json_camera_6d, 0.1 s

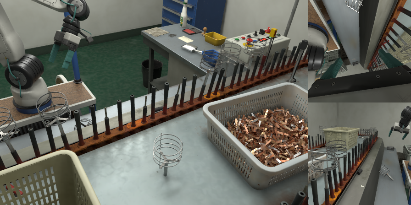R -378 -159 1041, -37 93 5, 68 31 -66, 110. Camera 869, 3 -81 -59
{"arm": {"position": [-0.378, -0.159, 1.041], "rotation": [0.628, 0.208, 0.750, 0.683, 0.313, -0.660], "gripper": 0.110}}

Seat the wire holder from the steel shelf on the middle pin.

{"arm": {"position": [-0.375, -0.130, 1.051], "rotation": [0.756, 0.193, 0.625, 0.508, 0.429, -0.747], "gripper": 0.110}}
